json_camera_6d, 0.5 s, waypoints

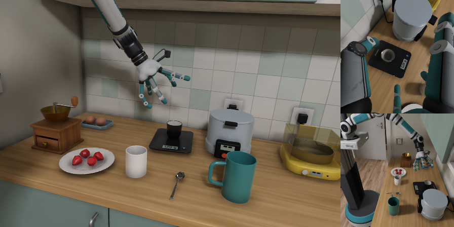R -23 -76 911, 55 77 33, -49 61 -62, 131, tips 0 -74 147, 111 -36 131, 43 59 147, -43 60 146, -111 -36 131. Camera 1324, 6 -95 -30
{"arm": {"position": [-0.023, -0.076, 0.911], "rotation": [0.679, -0.181, -0.712, -0.489, 0.611, -0.622], "gripper": 0.131, "thumb": [0.000, -0.074, 0.147], "index": [0.111, -0.036, 0.131], "middle": [0.043, 0.059, 0.147], "ring": [-0.043, 0.060, 0.146], "little": [-0.111, -0.036, 0.131]}}

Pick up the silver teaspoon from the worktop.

{"arm": {"position": [-0.013, -0.080, 0.853], "rotation": [0.218, 0.236, -0.947, -0.864, 0.497, -0.075], "gripper": 0.095, "thumb": [0.000, -0.061, 0.147], "index": [0.113, -0.037, 0.129], "middle": [0.030, 0.041, 0.147], "ring": [-0.030, 0.041, 0.146], "little": [-0.113, -0.037, 0.129]}}
